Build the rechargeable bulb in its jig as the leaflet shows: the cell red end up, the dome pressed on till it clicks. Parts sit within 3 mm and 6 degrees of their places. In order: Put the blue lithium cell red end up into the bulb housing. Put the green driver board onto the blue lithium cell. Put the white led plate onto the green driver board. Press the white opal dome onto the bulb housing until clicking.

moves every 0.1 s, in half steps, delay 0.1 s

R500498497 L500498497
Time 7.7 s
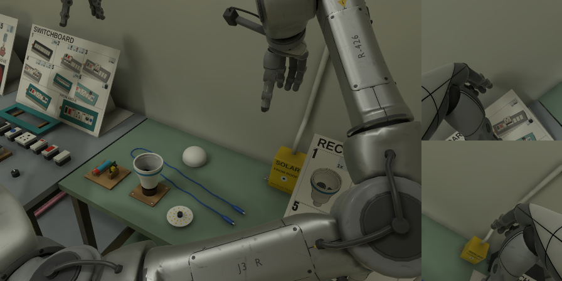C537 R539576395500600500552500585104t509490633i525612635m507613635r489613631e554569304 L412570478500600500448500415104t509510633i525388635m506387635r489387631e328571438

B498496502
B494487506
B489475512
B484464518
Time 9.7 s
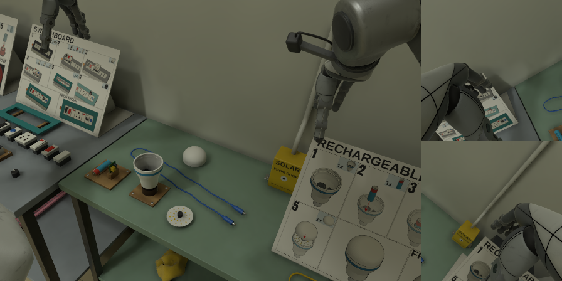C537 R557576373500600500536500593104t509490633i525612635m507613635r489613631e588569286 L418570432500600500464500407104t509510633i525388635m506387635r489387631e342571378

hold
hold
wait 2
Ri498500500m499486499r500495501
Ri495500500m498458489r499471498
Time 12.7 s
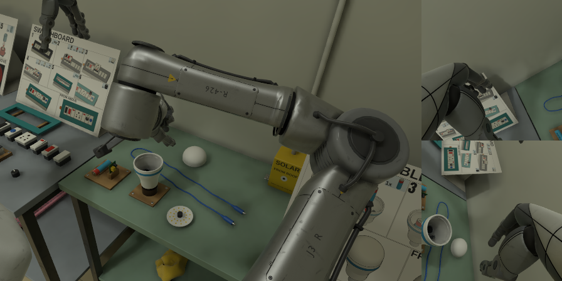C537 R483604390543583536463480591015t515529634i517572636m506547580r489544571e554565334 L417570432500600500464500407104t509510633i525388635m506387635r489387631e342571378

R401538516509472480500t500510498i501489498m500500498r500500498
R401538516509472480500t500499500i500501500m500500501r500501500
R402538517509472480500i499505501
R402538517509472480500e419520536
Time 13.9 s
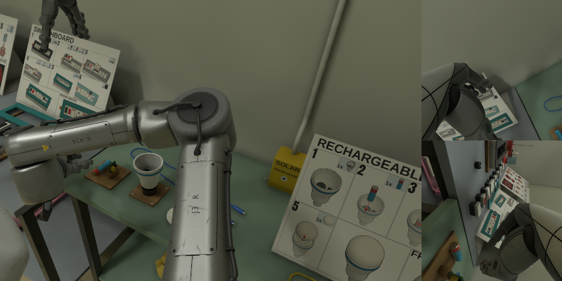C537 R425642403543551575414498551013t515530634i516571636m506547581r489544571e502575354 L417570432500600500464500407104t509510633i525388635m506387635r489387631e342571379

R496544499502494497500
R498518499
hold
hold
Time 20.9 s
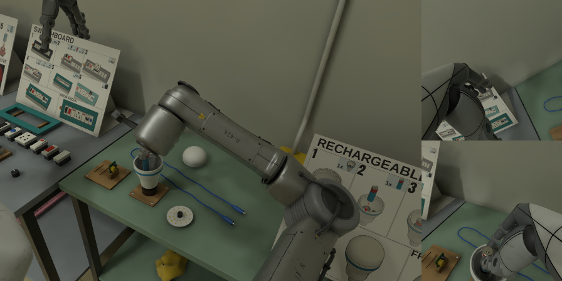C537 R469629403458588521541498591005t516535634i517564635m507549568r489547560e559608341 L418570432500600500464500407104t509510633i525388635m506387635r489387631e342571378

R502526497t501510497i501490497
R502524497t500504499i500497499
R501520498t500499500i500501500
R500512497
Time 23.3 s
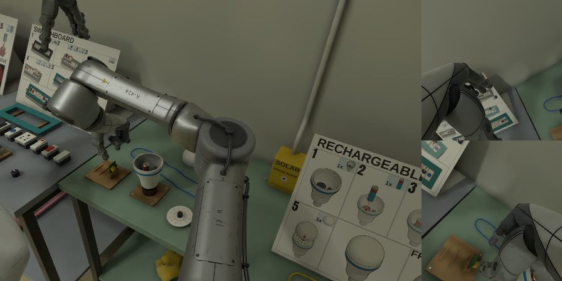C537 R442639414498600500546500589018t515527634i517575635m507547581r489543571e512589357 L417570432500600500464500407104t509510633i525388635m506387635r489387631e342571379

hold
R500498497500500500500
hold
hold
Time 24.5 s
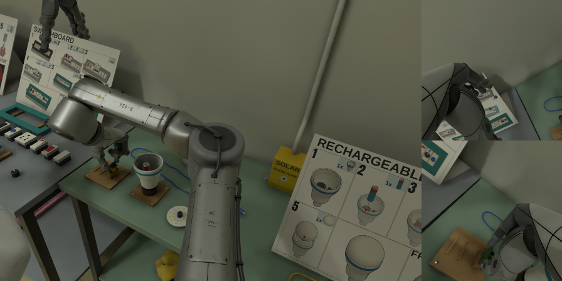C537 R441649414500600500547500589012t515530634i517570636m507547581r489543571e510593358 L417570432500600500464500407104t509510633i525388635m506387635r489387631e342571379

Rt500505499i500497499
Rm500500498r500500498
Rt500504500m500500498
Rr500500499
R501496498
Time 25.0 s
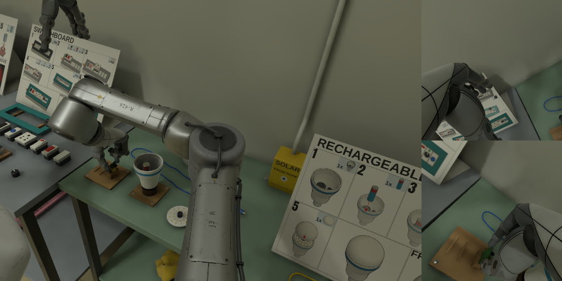C537 R441649414500600500547500589011t515531634i516569635m507547577r489544568e510593358 L417570432500600500464500407104t509510633i525388635m506387635r489387631e342571379

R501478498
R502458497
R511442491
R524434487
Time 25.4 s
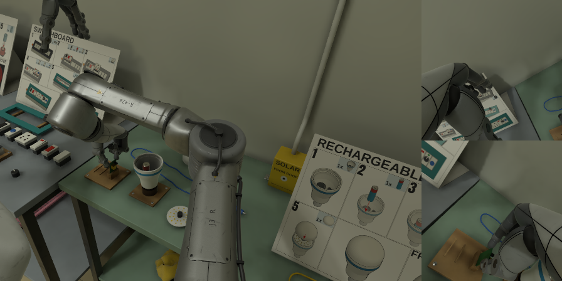C537 R441645414500600500547500589010t515531634i516569635m507547576r489544568e510590358 L417570432500600500464500407104t509510633i525388635m506387635r489387631e342571379

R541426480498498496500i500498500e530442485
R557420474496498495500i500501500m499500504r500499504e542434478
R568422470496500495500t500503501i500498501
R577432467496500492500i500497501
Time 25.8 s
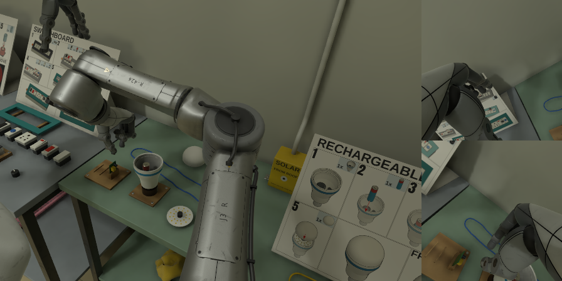C537 R449630410502600499546500589006t516534634i517567635m507547577r489544569e517578354 L417570432500600500464500407104t509510633i525388635m506387635r489387631e342571379

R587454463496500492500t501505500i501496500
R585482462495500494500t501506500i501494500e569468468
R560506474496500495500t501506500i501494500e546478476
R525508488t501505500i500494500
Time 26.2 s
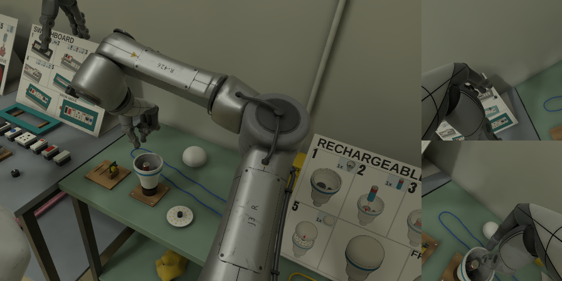C537 R465620404506600498546499589001t516538635i517563636m506547580r489543572e532570347 L417570432500600500464500407104t509510633i525388635m506387635r489387631e342571379

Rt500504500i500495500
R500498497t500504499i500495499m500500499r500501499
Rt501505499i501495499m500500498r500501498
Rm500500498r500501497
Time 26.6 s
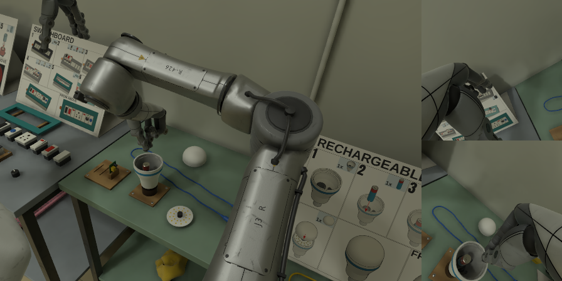C537 R470621402508600496546500589000t517543635i518557636m506547580r489543571e534568346 L417570433500600500464500407104t509510633i525388635m506387635r489387631e342571379

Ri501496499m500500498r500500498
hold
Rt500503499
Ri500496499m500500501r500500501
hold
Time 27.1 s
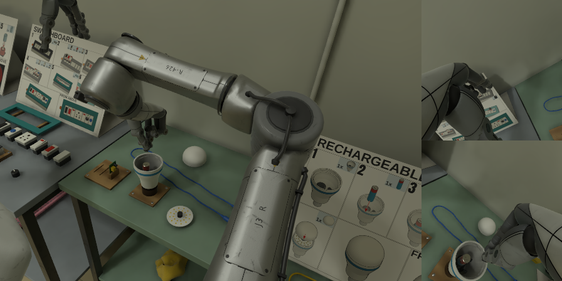C537 R470621402508600496546500589000t517544635i518556636m506547578r489544569e534568346 L417570432500600500464500407104t509510633i525388635m506387635r489387631e342571379

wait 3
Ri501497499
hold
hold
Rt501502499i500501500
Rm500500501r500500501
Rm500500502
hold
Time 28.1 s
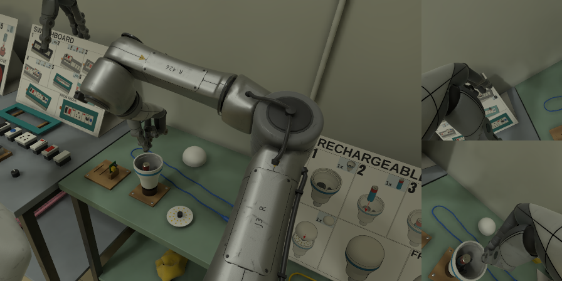C537 R470621402508600496546500589000t517542635i519555635m506547579r489544570e534568346 L417570432500600500464500407104t509510633i525388635m506387635r489387631e342571379

Rr500500501
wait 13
R498498499
R482502505502500501500t500501499i499504501
R461506514502500504500t499493500i499512502
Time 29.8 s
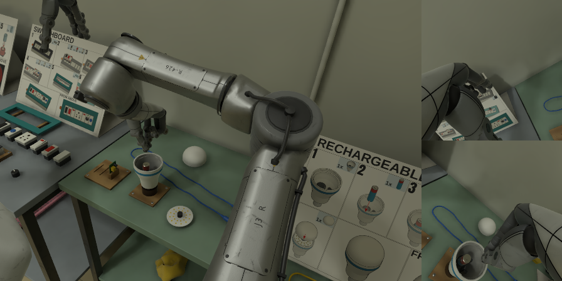C537 R469621402508600496546500589000t517542635i519555635m506547580r489544571e534568346 L417570432500600500464500407104t509510633i525388635m506387635r489387631e342571379

R437512524502500504500t498485500i498522502
R422516531504500505500t498485499i498522500
R419528531504500508500i499513499 L500498497
R424544527504500508500i499503498
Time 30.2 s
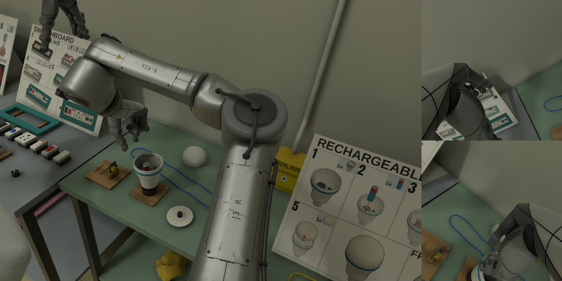C537 R455625408505600498546500589017t515528634i517576637m506547580r489544571e523570350 L417570432500600500464500407104t509510633i525388635m506387635r489387631e342571379

R438562522505500506500t500499500
R454570517504500505500
R473560508
R488542504502500504500
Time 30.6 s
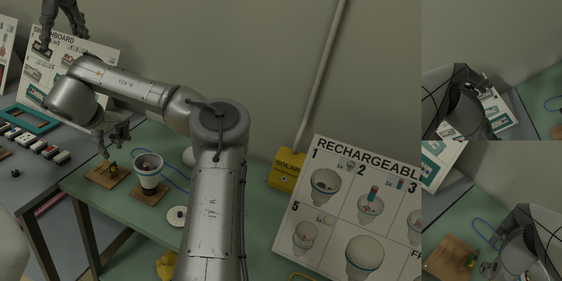C537 R442638413501600499546501589019t515526634i516576636m506547580r489544571e510578355 L417570432500600500464500407104t509510633i525388635m506387635r489387631e342571379

R497522498
R500506497
hold
hold
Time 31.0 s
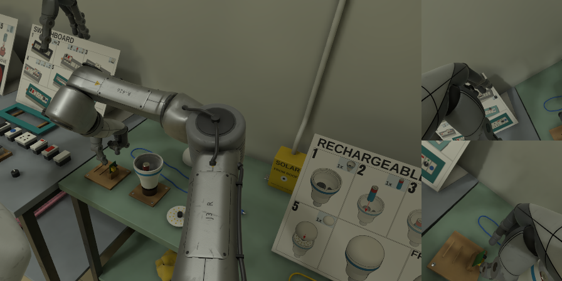C537 R441642414500600500546500589019t515526634i516576636m506547580r489544571e509582356 L417570432500600500464500407104t509510633i525388635m506387635r489387631e342571379

R501512498
R501526498501500498500t500501500i500499500
R501530498t501504500i500496500
R502526497i500496500
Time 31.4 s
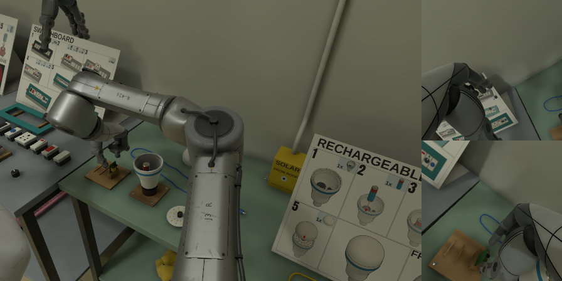C537 R441646414500600500546500589018t515526634i516575636m506547580r489544571e509583356 L417570432500600500464500407104t509510633i525388635m506387635r489387631e342571379

R502514497t501503500i500496500
Rt500503500i500495500
hold
Rt500500501
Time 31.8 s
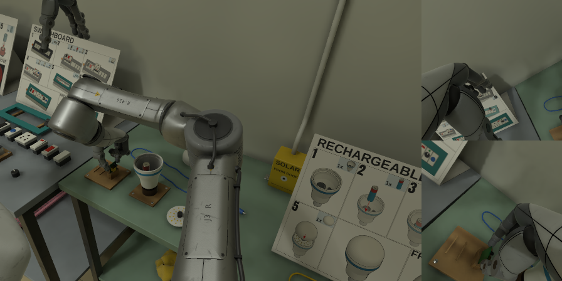C537 R441649414500600500546500589012t515530634i516571636m506547580r489544571e509585357 L417570432500600500464500407104t509510633i525388635m506387635r489387631e342571379

Rt500501500i500497499m500500499r500500499
Rt500502499m500500498r500500498
Rt500505499i500496499m500500497r500500497
hold
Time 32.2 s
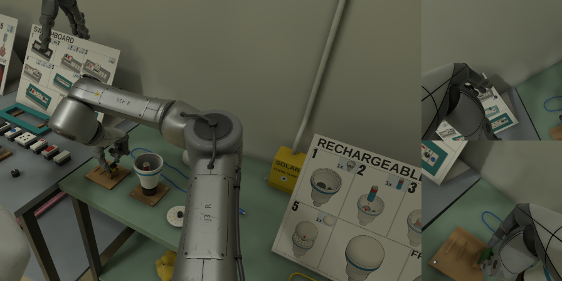C537 R441649414500600500546500589012t515530634i516569635m507547578r489544570e509585357 L417570432500600500464500407104t509510633i525388635m506387635r489387631e342571379

R501496498m500500498
R501478498r500500499
R502458497e500486497
R511444491e508480496
R524436487500502497500
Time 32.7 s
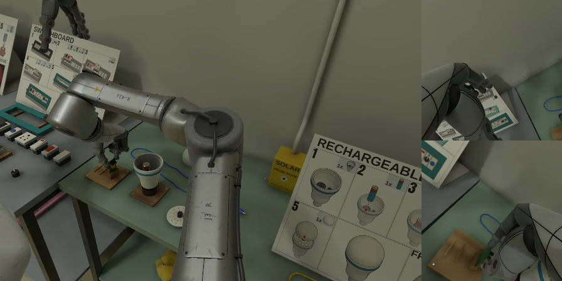C537 R441645414500600500546500589012t515530634i516569636m507547576r489544567e509583356 L417570432500600500464500407104t509510633i525388635m506387635r489387631e342571379

R540426482498500496500
R556420476497500493500
R569422468496500492500
R576432465494500491500
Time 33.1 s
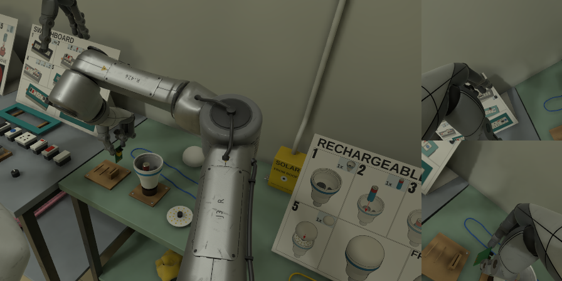C537 R449630411503600499546499589011t515530634i516569636m507547576r489544567e516574353 L417570432500600500464500407104t509510633i525388635m506387635r489387631e342571379

R585456462495500489500
R585480462497500490500
R564508472495500494500
R536526484495500497500
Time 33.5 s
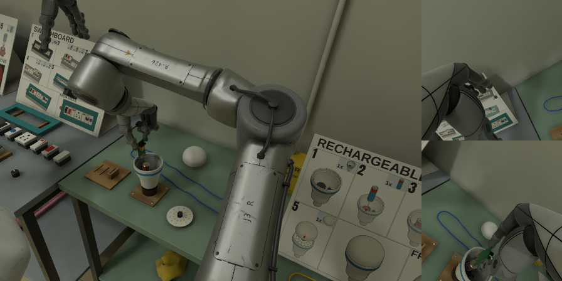C537 R464620404509600498546498589011t515530634i516569636m507547576r489544567e530566347 L417570432500600500464500407104t509510633i525388635m506387635r489387631e342571379

R515522493
hold
hold
hold
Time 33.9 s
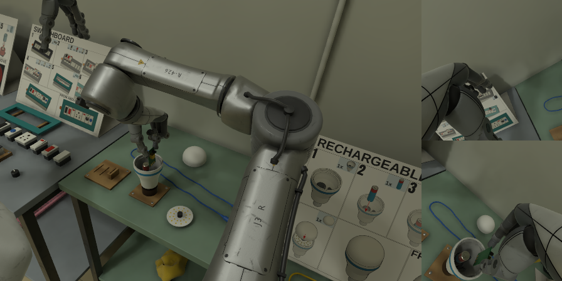C537 R471624401511599495546499589011t515530634i516569636m507547576r489544567e534568346 L417570433500600500464500407104t509510633i525388635m506387635r489387631e342571379

R502512497501500506500
R504526498501502513500
R506536499502502511500e520538507
R504540498
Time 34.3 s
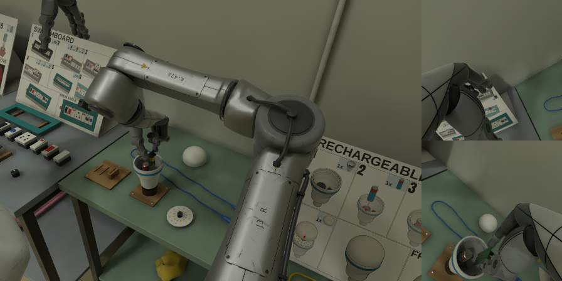C537 R471627401507600496547501589011t515530634i516569636m507547576r489544567e536571346 L417570432500600500464500407104t509510633i525388635m506387635r489387631e342571379

R500538497500500503500
R500528497t500503499
R501514496t500501500i500499500
Rt500499500i500501500
